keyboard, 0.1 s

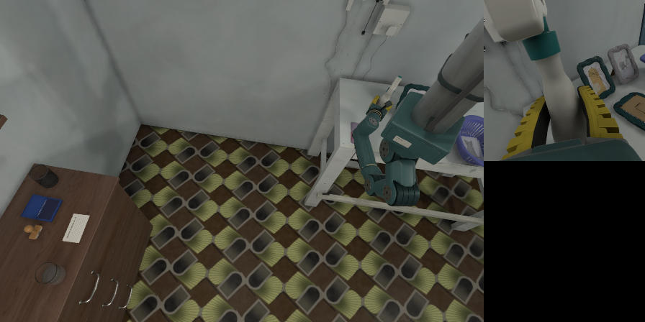R 745 1072 973, 58 17 80, 81 0 -59, 48. Base. Camera 1294, 3 87 50, 100 -3 0

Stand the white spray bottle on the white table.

> d8 f2 w5 x10
